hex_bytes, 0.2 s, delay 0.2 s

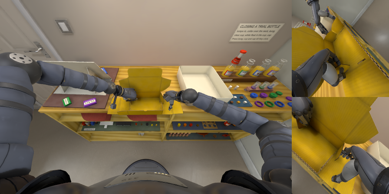R 146 568 398, -13 99 -3, -25 -1 97, 79, tips 15 0 125, 21 94 126, 4 93 125, -13 94 122, -27 92 108. L -100 588 437, -2 95 31, -100 0 -8, 0, tips 20 -33 107, 20 -47 104, 7 -45 62, -10 -43 56, -22 -41 51. Base. Head 0 52. Camera 1460, 0 78 62, 100 0 0

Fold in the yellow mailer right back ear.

8257F78097F47E08323278008008008008008008008008008008008008008008007E08037A3800800800FFF800800800800800800800800800800800800800800800800800800800800
